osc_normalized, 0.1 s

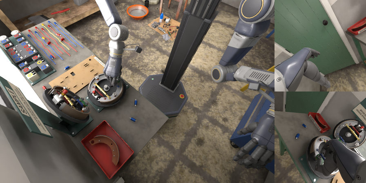R 448 -163 61, 1 0 -100, 95 30 1, 10, tips 17 29 106, 17 65 108, 6 44 74, -10 40 66, -21 39 59. L 443 404 163, 29 0 -96, -96 0 -29, 96, tips 15 12 123, 21 -106 124, 4 -106 125, -13 -107 122, -28 -104 102. Base. Camera 700 138 640, -40 -27 -88, -59 81 2

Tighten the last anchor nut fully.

[0.000, 0.000, 0.000, 0.000, 0.000, 0.000, 0.93, 0.000, 0.000, 0.000, 0.000, 0.000, 0.000, 0.000, 0.000, 0.000, 0.000, 0.000, 0.000, 0.000, 0.000, 0.000, 0.000, 0.000, 0.000, 0.000, 0.000, 0.000, -1.00, 0.000, 0.000, 0.000, 0.000, 0.000, 0.000, 0.000, 0.000, 0.000, 0.000, 0.000, 0.000, 0.000, 0.000, 0.000, 0.000, 0.000, 0.000]
